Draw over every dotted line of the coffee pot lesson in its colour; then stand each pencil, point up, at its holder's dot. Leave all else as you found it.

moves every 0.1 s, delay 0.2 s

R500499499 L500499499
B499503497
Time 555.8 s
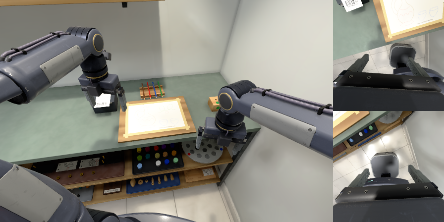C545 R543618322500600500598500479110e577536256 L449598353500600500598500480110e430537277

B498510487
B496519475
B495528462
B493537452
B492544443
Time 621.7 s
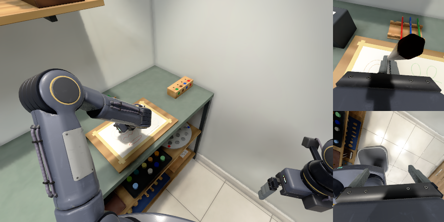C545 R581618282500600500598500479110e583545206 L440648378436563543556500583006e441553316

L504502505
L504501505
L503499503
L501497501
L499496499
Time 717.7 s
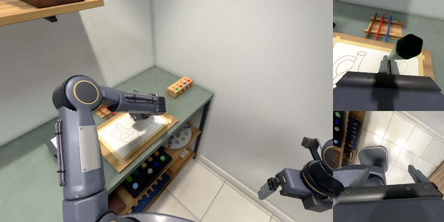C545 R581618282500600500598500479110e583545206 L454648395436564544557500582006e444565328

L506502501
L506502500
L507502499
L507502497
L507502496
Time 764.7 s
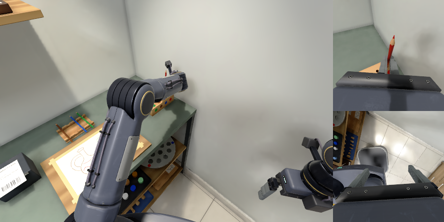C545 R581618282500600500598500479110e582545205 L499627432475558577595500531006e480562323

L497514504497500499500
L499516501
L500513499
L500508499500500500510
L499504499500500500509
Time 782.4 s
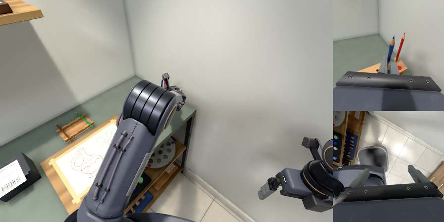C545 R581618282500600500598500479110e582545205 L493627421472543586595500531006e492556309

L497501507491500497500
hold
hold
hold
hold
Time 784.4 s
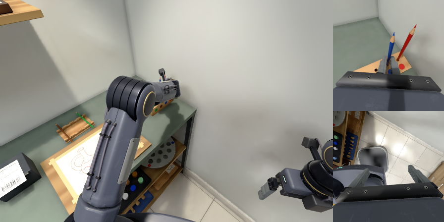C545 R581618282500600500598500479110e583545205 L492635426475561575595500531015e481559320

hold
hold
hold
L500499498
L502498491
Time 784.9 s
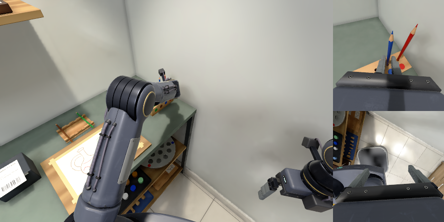C545 R581618282500600500598500479110e583545205 L492635426475561575595500531015e481559319

L505496482
L508493471
L509490465499500499500
L501489473497498497500
L489490485494496496500
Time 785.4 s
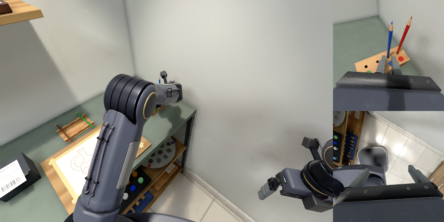C545 R581618282500600500598500479110e582545205 L495633416476562575595500531015e482555314

L474493488492495493500
L464494485491494491500
L456495481490493491500
L451497479491494491500
L448498477492495491500
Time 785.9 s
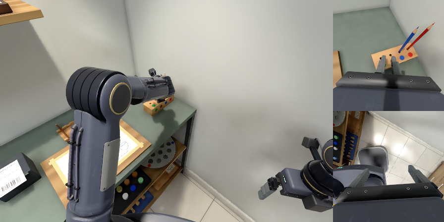C545 R581618282500600500598500479110e583545205 L484629407478573564592493539015e470547309

L449499478493495492500
L449500478493495492500
L450501479493496493500
L449501479494496493500
L451501479495497493500
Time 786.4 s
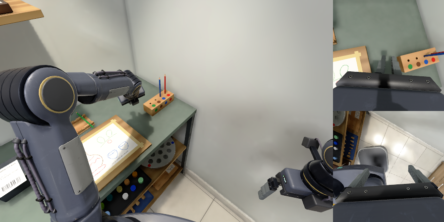C545 R581618282500600500598500479110e583545206 L456629395485585551586486550015e447541301

L450501478495497493500
L451502479495497493500
L450503479495496493500
L452503480495497493500
L452503479495497492500
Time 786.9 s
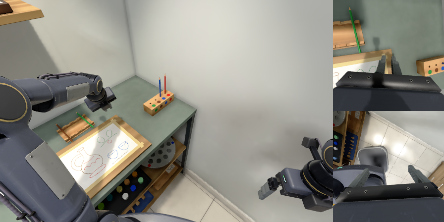C545 R581618282500600500598500479110e583545206 L429630384494591542580480556015e432540291

L454504480496497492500
L454505481496497493500
L454505481495498493500
L455506481495498492500
L456507481496497491500
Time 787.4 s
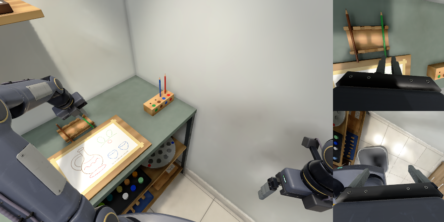C545 R581618282500600500598500479110e583545206 L403633374505594534573474563015e425542288

L458508482496497490500
L460509483495497489500
L469510487496497489500
L478510491497497490500
L486509494497498492500
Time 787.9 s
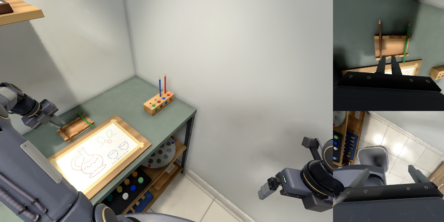C545 R581618282500600500598500479110e583545206 L380637365521594526564466569015e415549294

L494508497498499495500
L498505498
hold
hold
L501499500
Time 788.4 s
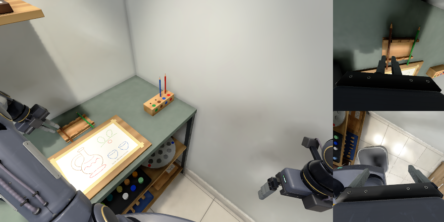C545 R581618282500600500598500479110e583545206 L375641363531592524558462572015e409557299

hold
L502500500
hold
L502499500
hold
hold
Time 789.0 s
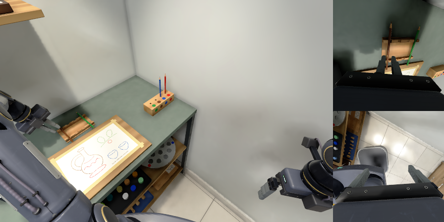C545 R581618282500600500598500479110e583545206 L375642363530592524558462572015e409556299

hold
L502508501
L505517503
L507522505
L508521505
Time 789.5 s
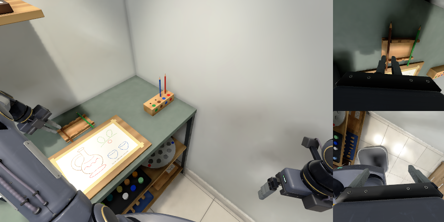C545 R581618282500600500598500479110e583545206 L376644364530592524558462572015e409557299

L506516503
L503508501
L501503500
hold
L501499499
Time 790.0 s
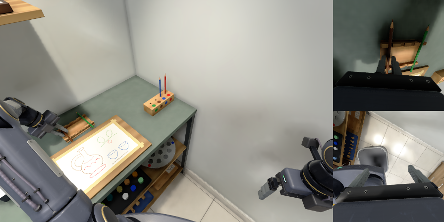C545 R581618282500600500598500479110e583545206 L379653366530592524558462572015e408560302

L501499499500500500495
hold
L500499499500500500495
L500499499500500500497
hold
L501499499500500500497
hold
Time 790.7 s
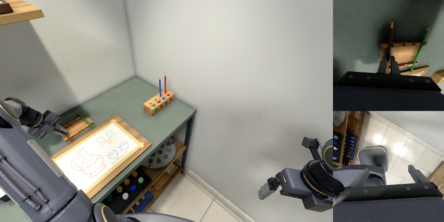C545 R581618282500600500598500479110e583545206 L379653366531592523558462572010e408560303

hold
L500499500500500500497
hold
L500499499
hold
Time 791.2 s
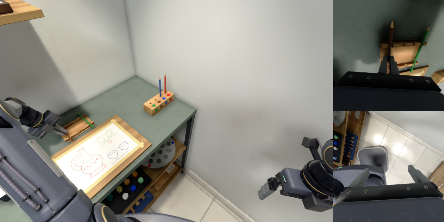C545 R581618282500600500598500479110e583545206 L379653366531592523558462572006e407560303

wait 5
L500499498
hold
hold
hold
L501492499
L501484499
L505480501499499501500
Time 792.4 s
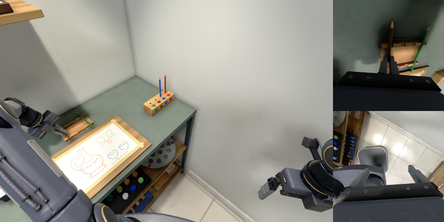C545 R581618282500600500598500479110e583545206 L378653365531592523558462572006e407560302

L511480502498498501500
L522482505496496502500
L531483507494495502500
L542485510494494502500
L547489512494494501500
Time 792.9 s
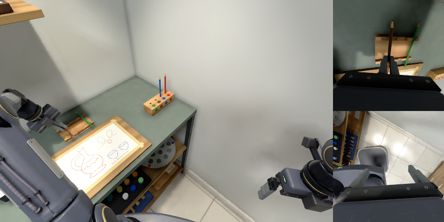C545 R581618282500600500598500479110e583545206 L383644367528594521557466575006e412555300

L551492514494495501500
L552494514495495501500
L553496514495495501500
L554498514495495500500
L553501514495495500500
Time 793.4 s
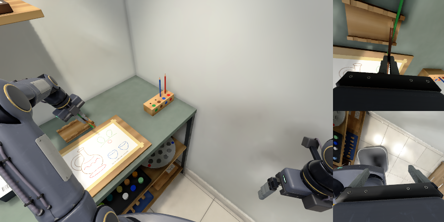C545 R581618282500600500598500479110e583545206 L408639374524596513549476584006e423549301

L553502514495495500500
L554503514495495500500
L554505514495495500500
L553508513495495500500
L552511513494494500500
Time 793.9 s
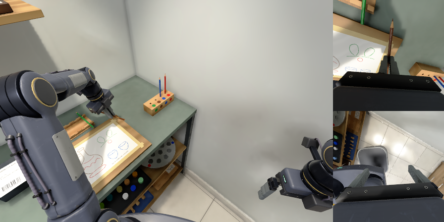C545 R581618282500600500598500479110e583545206 L438640382522597506541485590006e433549308

L547514512494493500500
L539516509494494500500
L528518506495495499500
L517519504496496498500
L507515501497497494500
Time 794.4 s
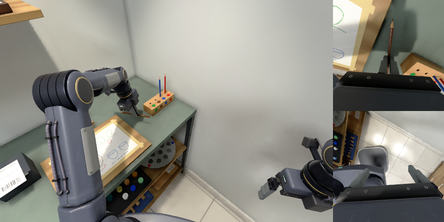C545 R581618282500600500598500479110e583545205 L464647389521598497531497595006e446555320

L502509499497499490500
L499504499497500487500
L500501499497500486500
L500501499496500486500
L500500499496500486500
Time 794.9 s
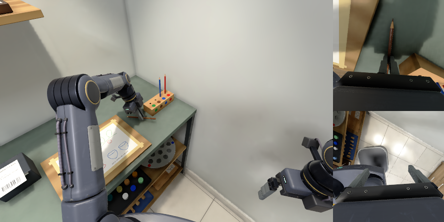C545 R581618282500600500598500479110e583545205 L469653390534594491527500596006e444562326

L499500499496500485500
L499500499496501485500
L499500499496501486500
L500500499496500486500
L500500499497500486500
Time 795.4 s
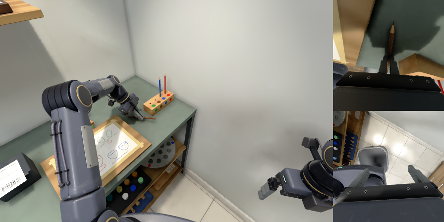C545 R581618282500600500598500479110e583545205 L469653390557581484527500596006e435569330

L500500499497500485500
L500500499497500487500
L500500499497501491500
L500500499500501501500
L499501499503500511500
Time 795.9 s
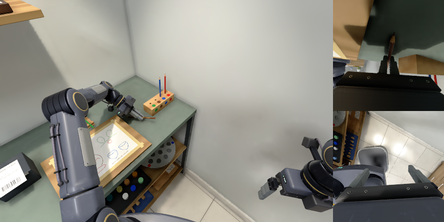C545 R581618282500600500598500479110e583545205 L470653390575563480526499597006e428579333

L499499498505500517500
L500499499506500518504
L500499499505500518500
L499499499505500518500
L499499499504500514500
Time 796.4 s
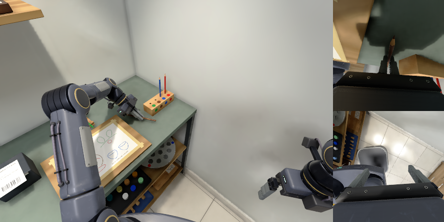C545 R581618282500600500598500479110e583545205 L469653390562577483527500596006e433571330

L499499500503500509500
L499500500501500505500
hold
hold
L499494499
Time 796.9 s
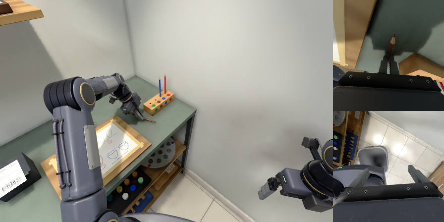C545 R581618282500600500598500479110e583545205 L469653390544589488527500596006e440564327

L499486499
L500480499501501502500
L500479499501502504500
L501478500503505508500
L500478500504508513500
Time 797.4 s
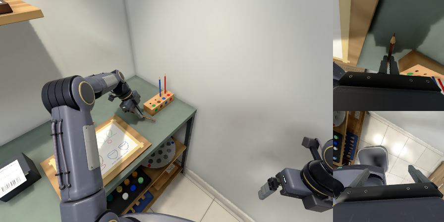C545 R581618282500600500598500479110e583545205 L469648390542590488527500596006e441562326

L500476500506510517500
L501475501508511519500
L503475501509511519500e519486487
L504476502509511519500e518487487
L505477503510512519500
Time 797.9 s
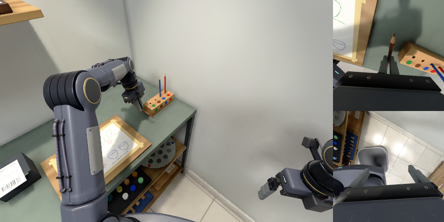C545 R581618282500600500598500479110e583545205 L469636390517598493541499591006e449555320

L506477504512512519500
L507479505513512518500
L508481505513512517500
L509482506513512516500
L510483507514511516500
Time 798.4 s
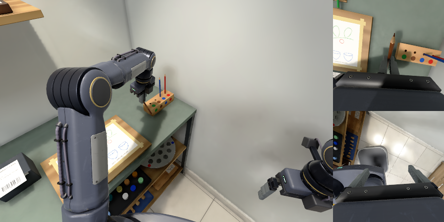C545 R581618282500600500598500479110e583545205 L472624393482597514560500580006e459548312

L510485508516511515500
L510488508516512514500
L510489508517512514500
L511491508517511513500
L511493509518512512500
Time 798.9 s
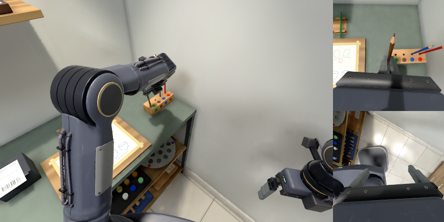C545 R581618282500600500598500479110e583545206 L478616397462581545577500564006e468543304

L510495510518512512500
L510497510519511511500
L510499510519511509500
L509502510520512509500e534510494
L507505510519511508500
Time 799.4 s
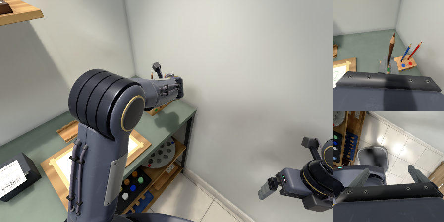C545 R581618282500600500598500479110e583545206 L484613403460551576589500546006e480542297

L506515512513508504500
L504523514506504501500
L500522512502502500500
L498515507501501500500
L498507503
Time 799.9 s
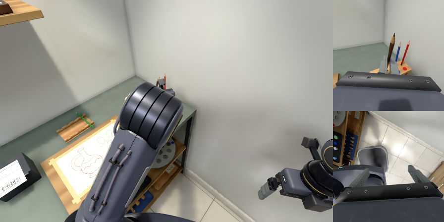C545 R581618282500600500598500479110e582545206 L488619409469525592595500532006e495551300

L499502500
hold
L499499499
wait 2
L498499500
hold
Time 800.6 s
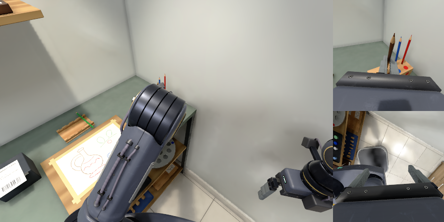C545 R581618282500600500598500479110e582545205 L488624411470524592595500531006e497554303

L498499499
hold
hold
hold
L500502500
L500505500
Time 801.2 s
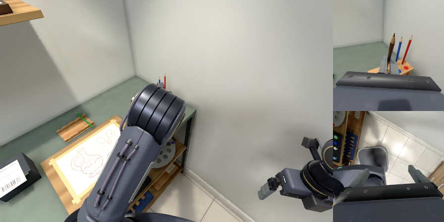C545 R581618282500600500598500479110e582545206 L487624412470524592595500531006e496554303

L499505500
L499503499
L500501497
L500500496499500500500e504501497
L500500496e503500496
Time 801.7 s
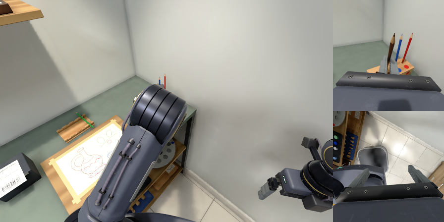C545 R581618282500600500598500479110e582545205 L487626412470524592595500531006e497555304

L500501497498500499500
L498501501493499497500
L497501504488499496500
L496500507486500495500
L496501509485501495500
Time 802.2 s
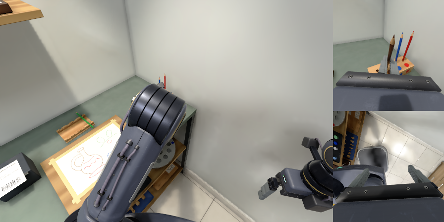C545 R581618282500600500598500479110e582545205 L487626411470532590595500532006e496554303

L496501510485501495500
L496501510486500495500
L497501507491500497500
L498500502
hold
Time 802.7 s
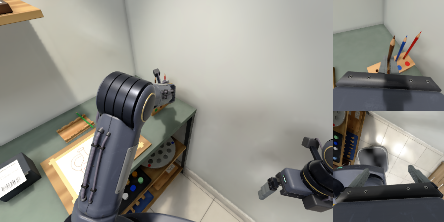C545 R581618282500600500598500479110e583545205 L486627417474557578595500532006e482550308

hold
hold
L499499500500500500500
L498501500499500500500
L498505503497500499500
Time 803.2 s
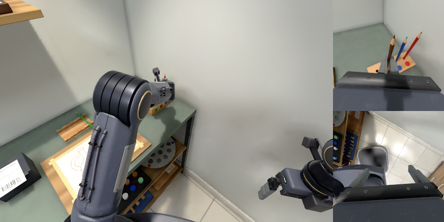C545 R581618282500600500598500479110e583545205 L486627417475558578595500531006e480550309

L498510504496500498500
L498514503
L499516500
L499512499500500500500
L500507499500500500510
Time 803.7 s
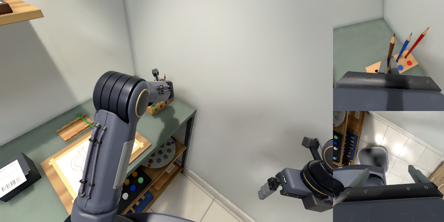C545 R581618282500600500598500479110e583545205 L485633418476562575595500531006e478552313

L499503499500500500509
hold
hold
hold
hold
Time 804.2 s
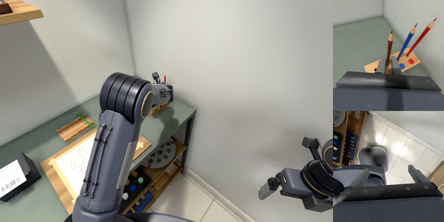C545 R581618282500600500598500479110e583545205 L485636418476562575595500531015e480553314

hold
hold
hold
L500499498
L502498491
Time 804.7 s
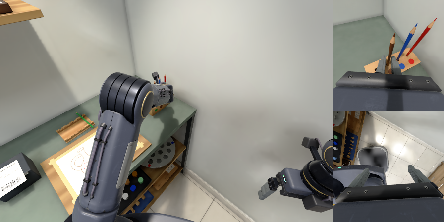C545 R581618282500600500598500479110e583545205 L485635418476562575595500531015e480553314

L505496482
L509493471
L510490465
L502489474497498498500
L491491488494496495500
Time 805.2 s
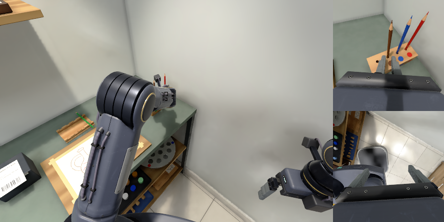C545 R581618282500600500598500479110e583545205 L488633409476562575595500531015e482550308

L478493495492495493500
L470493493490494491500
L462495489490493490500
L457497488491493490500
L454498488491494491500
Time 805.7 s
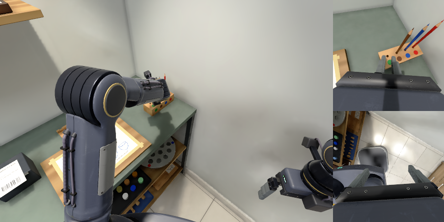C545 R581618282500600500598500479110e583545205 L479629402478574564592493540015e469544304

L454499489492495491500
L453500488493495491500
L453500488494496492500
L455501489494496492500
L456502489494496492500
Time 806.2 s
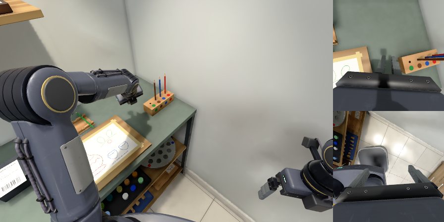C545 R581618282500600500598500479110e583545206 L454629396486586550585485551015e447541301

L456502489494497492500
L455503489495497492500
L456503490495497492500
L457504490495497492500
L457505490495497492500
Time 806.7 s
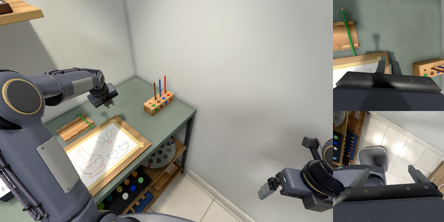C545 R581618282500600500598500479110e583545206 L430631391496592540579478558015e433542297

L459505490495497491500
L459506490495497491500
L460507491495497490500
L463508492495496489500
L467509492495496489500
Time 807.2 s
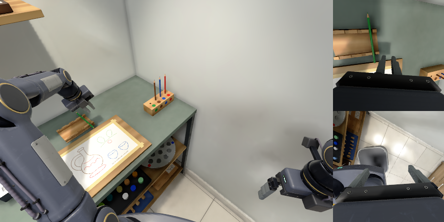C545 R581618282500600500598500479110e583545206 L407634386510595531571471565015e424547299

L474510494496497489500
L481510496497498490500
L489510498498498492500
L496509499498499495500
hold
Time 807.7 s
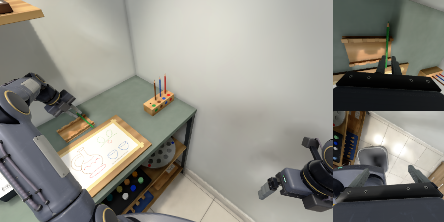C545 R581618282500600500598500479110e583545205 L393639383528593524560463571015e414557305

hold
hold
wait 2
L502500499
hold
hold
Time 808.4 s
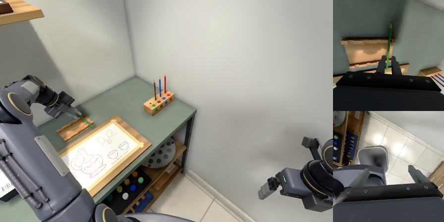C545 R581618282500600500598500479110e583545206 L392641383530592523559463572015e412559307

hold
L502507501
L504516504
L507522505
L508523505
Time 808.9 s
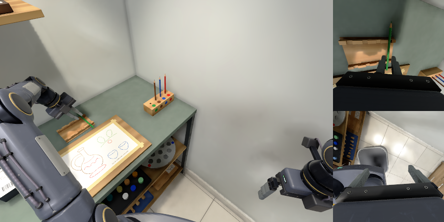C545 R581618282500600500598500479110e583545206 L393644384530592523559463572015e412560307

L506517503
L503508501
L502502500
hold
hold
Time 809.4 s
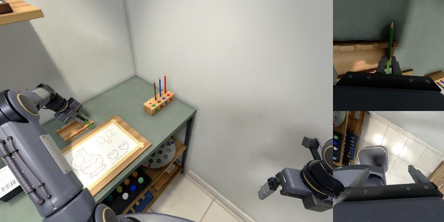C545 R581618282500600500598500479110e583545206 L396653386530592523559463572015e411563311

L500499499500500500495
hold
L500499499500500500495
L500499499501500500497
hold
L500498499500500500497
